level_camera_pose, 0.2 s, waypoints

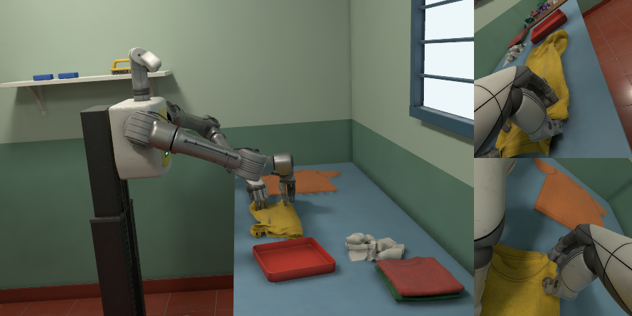R 173 666 1992, -1 100 -4, 24 4 97, 31, tips 15 30 132, 24 76 134, 6 79 134, -11 79 131. L 36 664 1956, 3 100 -8, -38 9 92, 31, tips 16 -32 132, 24 -78 135, 6 -81 134, -11 -80 131. Base. Camera 1482, -2 22 98, 100 7 0
R543666748499600496524504597031t500500500i500500500m500500500r500500500 L509666739503600492462509592031t500500500i500500500m500500500r500500500 B500500500

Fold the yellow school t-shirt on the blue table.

R543667747499600497524503597017t500510498i500494499m500495500r500495500 L509667739502600492462508592019t500493499i500508499m500505500r500505500
